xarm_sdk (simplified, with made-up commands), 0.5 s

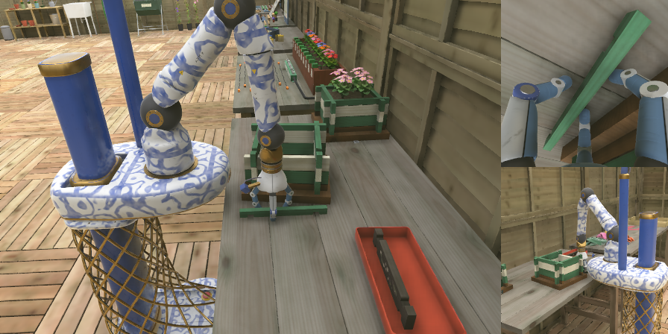R 357 -55 15, 0 0 -100, 1 100 0, 63, tips 0 -28 147, 39 22 146, -40 23 147. Base. Camera 321 -915 661, -2 87 -49, 100 0 -5
arm.set_servo_cartesian([356.6, -55.3, 15.1, 179.9, -0.1, 179.6])
arm.set_gripper_position(379)
arm.move_thumb(0.0, -28.2, 146.6)
arm.move_index(39.3, 22.0, 146.4)
arm.move_middle(-39.6, 23.0, 146.8)
base.move(0.0, 0.0, 0.0)

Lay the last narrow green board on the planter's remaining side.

arm.set_servo_cartesian([356.4, -55.4, 14.6, 179.9, -0.2, 179.6])
arm.set_gripper_position(259)
arm.move_thumb(0.0, -19.6, 149.4)
arm.move_index(26.6, 15.1, 147.4)
arm.move_middle(-33.6, 19.0, 147.8)
base.move(-0.1, 0.0, 0.0)
